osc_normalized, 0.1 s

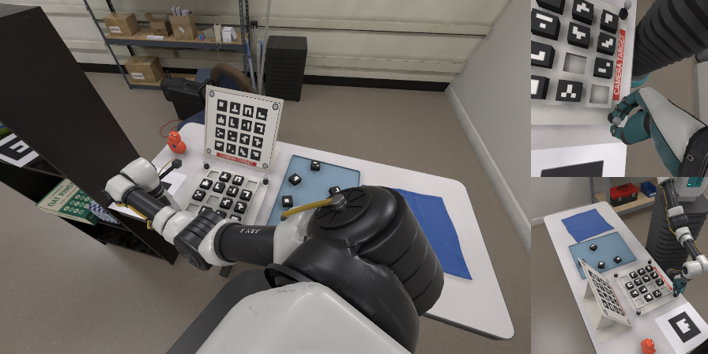R 555 -137 51, 46 -4 -88, -88 10 -47, 15, tips 15 31 125, 24 60 126, 6 61 126, -10 40 66, -21 39 60. Base. Head -50 51. Camera 44 -60 732, 40 -48 -78, -77 -64 1

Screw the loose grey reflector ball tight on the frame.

[0.000, 0.000, 0.000, -0.009, -0.004, -0.083, 0.79, 0.000, 0.025, 0.004, 0.004, 0.016, -0.003, 0.000, 0.000, 0.008, 0.000, 0.000, 0.000, 0.000, 0.000, 0.000, 0.000, 0.000, 0.000, 0.000, 0.000]
